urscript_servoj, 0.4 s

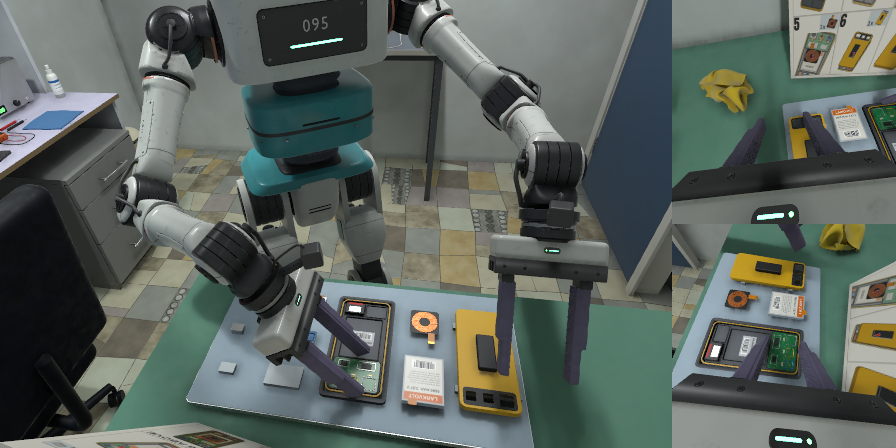R joints 42 24 -31 80 -120 77 -34, 602 -116 38, 30 51 -80, 86 -51 0, 55. L joints 62 17 -51 62 -130 62 2, 720 86 89, 54 -32 -78, -51 -86 0, 70. Torso joints 372. Base. Camera 931 -235 585, -74 24 -62, 34 94 -6
servoj([0.7301, 0.4187, -0.5436, 1.4014, -2.0983, 1.3409, -0.5930]) # right
rq_move(145) # right
servoj([1.0821, 0.2902, -0.8894, 1.0884, -2.2609, 1.0854, 0.0360]) # left
rq_move(116) # left
set_torso([0.372])
set_base([0.000, 0.000, 0.0000])

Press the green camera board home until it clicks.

servoj([0.7378, 0.4192, -0.5434, 1.4023, -2.0958, 1.3474, -0.5893]) # right
set_base([0.000, 0.000, -0.0001])
